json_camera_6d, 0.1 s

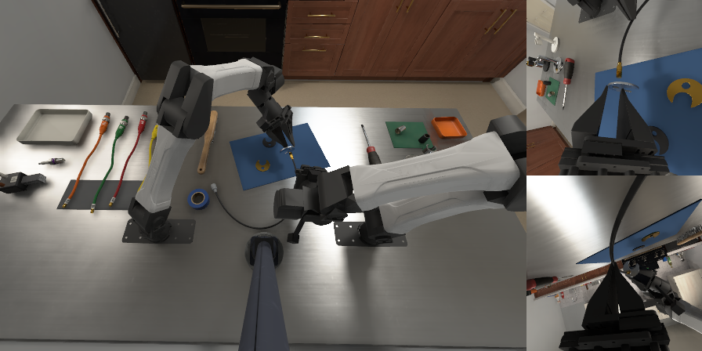R 100 38 623, -6 -40 91, -98 -13 -12, 2. L 80 -94 674, 62 72 32, -74 38 56, 22. Camera 1487, 0 -48 -88
{"right": {"position": [0.100, 0.038, 0.623], "rotation": [-0.162, 0.908, 0.386, -0.985, -0.125, -0.119], "gripper": 0.002}, "left": {"position": [0.080, -0.094, 0.674], "rotation": [-0.279, 0.585, -0.761, -0.736, 0.379, 0.561], "gripper": 0.022}}

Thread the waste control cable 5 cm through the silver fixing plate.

{"right": {"position": [0.101, 0.034, 0.624], "rotation": [-0.160, 0.907, 0.389, -0.986, -0.126, -0.113], "gripper": 0.000}, "left": {"position": [0.080, -0.094, 0.674], "rotation": [-0.280, 0.585, -0.761, -0.736, 0.378, 0.561], "gripper": 0.012}}
